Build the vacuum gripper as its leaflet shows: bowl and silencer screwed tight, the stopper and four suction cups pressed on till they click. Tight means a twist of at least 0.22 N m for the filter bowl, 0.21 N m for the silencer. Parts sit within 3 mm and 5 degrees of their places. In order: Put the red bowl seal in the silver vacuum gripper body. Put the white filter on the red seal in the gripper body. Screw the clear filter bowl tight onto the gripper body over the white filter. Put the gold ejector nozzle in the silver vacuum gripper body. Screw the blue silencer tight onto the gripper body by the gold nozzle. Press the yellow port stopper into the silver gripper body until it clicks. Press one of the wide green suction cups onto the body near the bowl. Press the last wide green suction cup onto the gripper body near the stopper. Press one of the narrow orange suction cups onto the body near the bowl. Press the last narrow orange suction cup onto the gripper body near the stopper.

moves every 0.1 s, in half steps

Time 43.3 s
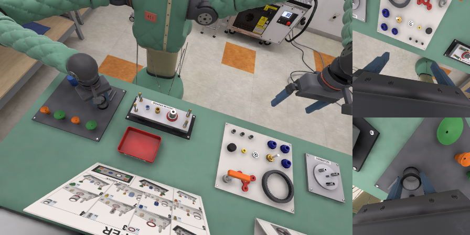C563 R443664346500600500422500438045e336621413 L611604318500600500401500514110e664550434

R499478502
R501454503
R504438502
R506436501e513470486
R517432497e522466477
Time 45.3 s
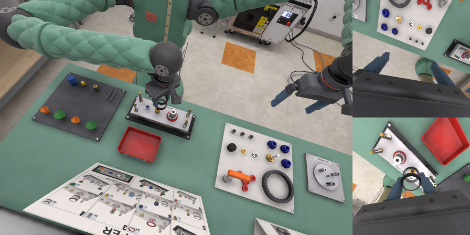C563 R507635334499600501423500436045e391601375 L611604318500600500401500514110e663550434

R557518492
R543518494
R527518495
R518518500
R508512502
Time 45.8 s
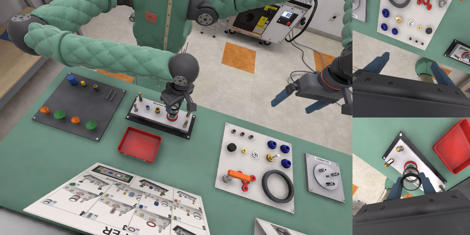C563 R520641332500600500423500436045e401603371 L611604318500600500401500514110e663550434

R502508501
hold
hold
hold
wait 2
R496496503
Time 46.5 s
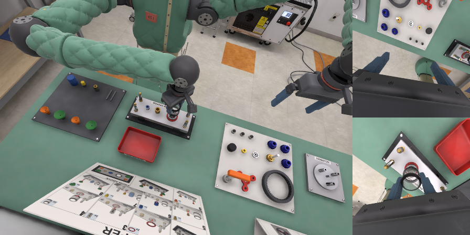C563 R520643331500600500423500436045e401603371 L611604318500600500401500514110e663550434

hold
hold
hold
R498512504
R498528504
R498536504
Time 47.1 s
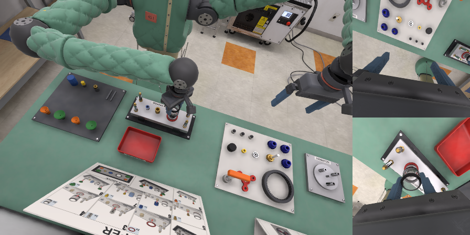C563 R520645332500600500423500436045e401605371 L611604318500600500401500514110e663550434

R498532504
R498520504
R499510502
R499506502
R499506502
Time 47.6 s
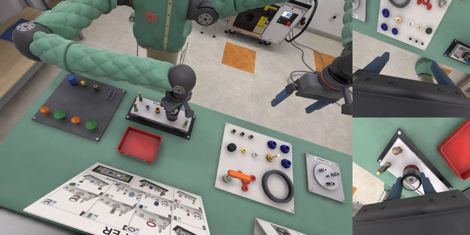C563 R520652332500600500423500436045e400609370 L611604318500600500401500514110e663550434

R499506502
R498506504
hold
hold
R498502504500544500500
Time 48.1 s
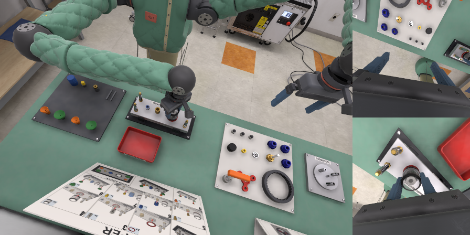C563 R520652332500600500421500439045e400609370 L611604318500600500401500514110e663550434

R500502504500588500500
R498502504500606500500e507490499
R498502504500610500500
R498502504500610500500
R498502504500610500500
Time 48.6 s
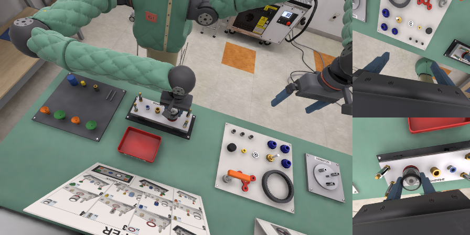C563 R520652332500600500405500531045e400605371 L611604318500600500401500514110e663550434

R498502504500610500500
R498502504500608500500e509484500
R498502504500608500500
R498502504500610500500
R498502504500610500500
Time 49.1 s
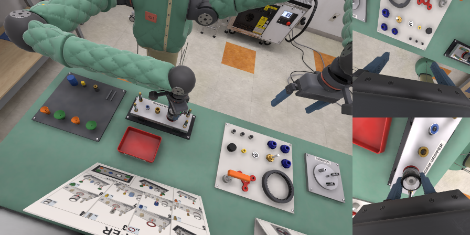C563 R520653331500600500474500596045e400600372 L611604318500600500401500514110e663550434

R498502504500608500500
R498502504500610500500
R497502505500608500500e511480501
R497500505500608500500
R497500505500608500500
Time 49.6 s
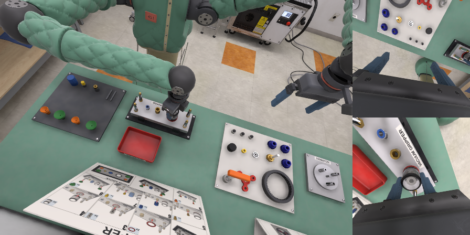C563 R520653331500600500567500574045e400593373 L611604318500600500401500514110e663549434

R497500505500608500500
R497500505500608500500
R497500505500610500500e514476503
R499500506500610500500
R499500506500608500500
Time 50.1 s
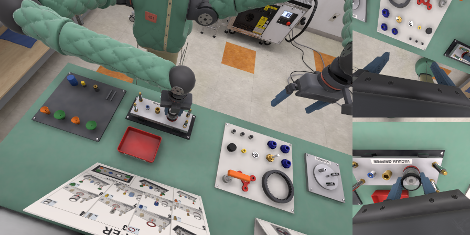C563 R520653331500600500599500484045e401586375 L611604318500600500401500514110e663550434

R499500506500610500500
R499500506500608500500
R499500506500610500500e518472504
R499500506500610500500
R499500506500600500515
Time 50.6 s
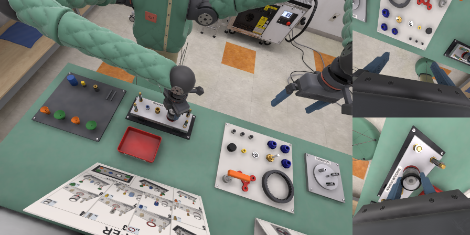C563 R520653331500600500540500408045e403577378 L611604318500600500401500514110e663550434

R500500504500564500510
R500500504500524500500
hold
R496496503500494500500
R498496504500456500500
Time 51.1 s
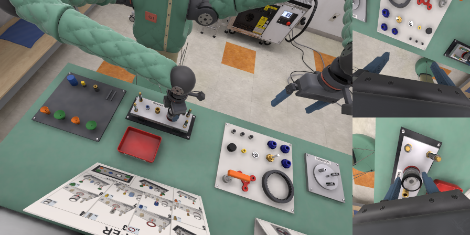C563 R520653332500600500523500403055e404575378 L611604318500600500401500514110e663550434

R499498502500414500500
R499498502500394500500e500544482
R499498502501392498500
R498496504500392500500
R498498504500390500500
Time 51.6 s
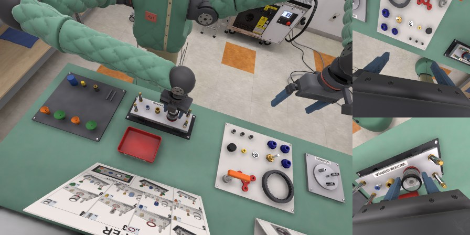C563 R520653332500600500594500467055e402584376 L611604318500600500401500514110e663549434

R499496502500390500500e502538487
R499498502500390500500
R496498503498392499500
R499498502499392497500
R497498501500392500500
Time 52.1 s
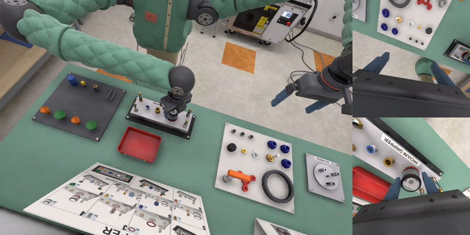C563 R520653332501600500577499563055e400592374 L611604318500600500401500514110e663549434

R499496502500392500500e507530490
R498498504500392500500
R498496504500390500500
R498498504500392500500
R499498502500392500500
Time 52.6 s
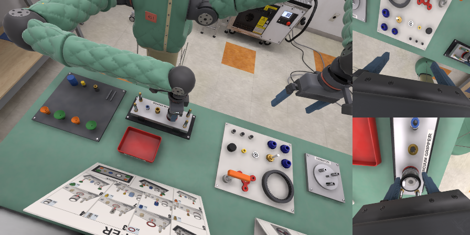C563 R520653332500600500488500599055e400599372 L611604318500600500401500514110e663549434

R499496502500390500500e508524493
R499498502500392500500
R498496504500392500500
R498496504500390500500
R497498501500392500500
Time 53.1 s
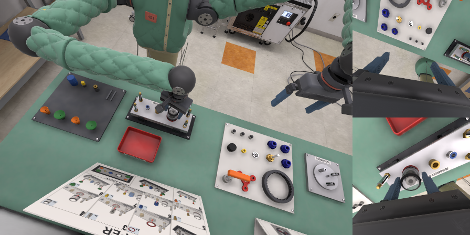C563 R520653332500600500410500543055e400604371 L611604318500600500401500514110e663550434

R499498502500390500500e510520494
R499498502500394500500
R498496504500390500500
R498498504500392500500
R499496502500400500478
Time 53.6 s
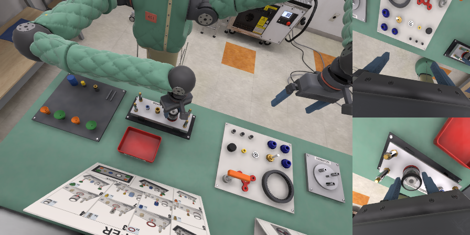C563 R520653332500600500415500447055e400609370 L611604318500600500401500514110e663550434

R499498502500438500500
hold
R496496503500496500500
hold
hold
hold
